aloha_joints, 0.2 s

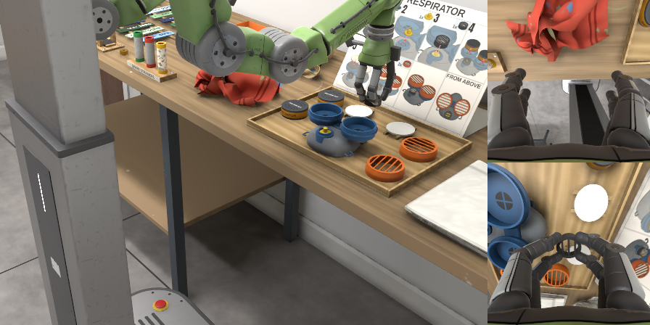R joints 2 14 45 54 123 145 107, 584 -214 93, 2 0 -100, 97 24 2, 19, tips 19 -17 146, 18 18 146, -18 19 146, -18 -19 146. L joints -9 -57 96 79 106 164 -155, 357 153 146, 0 0 -100, 0 -100 0, 126, tips 18 74 147, 18 -74 147, -18 -74 147, -18 74 147. Torso joints 739. Base. Camera -506 -1108 716, 53 68 -51, 79 -61 0
[-0.158, -1.003, 1.682, 1.384, 1.846, 2.862, -2.709, 1.00, 0.018, 0.074, 0.147, 0.018, -0.074, 0.147, -0.018, -0.074, 0.147, -0.018, 0.074, 0.147, 0.035, 0.236, 0.783, 0.942, 2.142, 2.525, 1.862, 0.15, 0.019, -0.017, 0.146, 0.018, 0.018, 0.146, -0.018, 0.019, 0.146, -0.018, -0.019, 0.146, 0.739, 0.000, 0.000, 0.000]

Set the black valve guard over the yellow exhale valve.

[-0.159, -1.000, 1.680, 1.384, 1.847, 2.861, -2.708, 1.00, 0.018, 0.074, 0.147, 0.018, -0.074, 0.147, -0.018, -0.074, 0.147, -0.018, 0.074, 0.147, 0.047, -0.082, 1.083, 1.009, 2.011, 2.682, 1.544, 0.03, 0.018, -0.009, 0.143, 0.018, 0.007, 0.142, -0.018, 0.008, 0.142, -0.018, -0.008, 0.142, 0.739, 0.000, 0.000, 0.000]
